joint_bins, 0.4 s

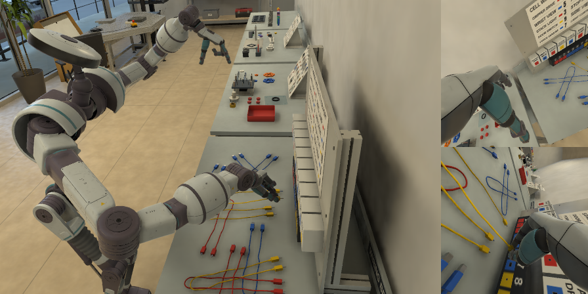R joints 90 42 -78 94 72 -33 -51, 844 -60 943, 64 4 -76, 1 100 5, 0, tips 21 45 153, 25 73 155, 9 55 79. L joints 39 82 24 113 84 -95 20, 539 549 1310, 0 0 -100, -100 0 0, 85, tips 21 14 152, 22 -129 153, 8 -54 93. Torso joints 481. Base. Camera 837 -1181 1830, -15 85 -50, 99 14 -6

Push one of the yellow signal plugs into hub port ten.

124 152 134 126 172 130 79 0 128 128 128 128 128 128 128 128 128 128 128 128 128 128 128 128 182 128 128 128 128 128 128 128 128 128 128 128 128 128
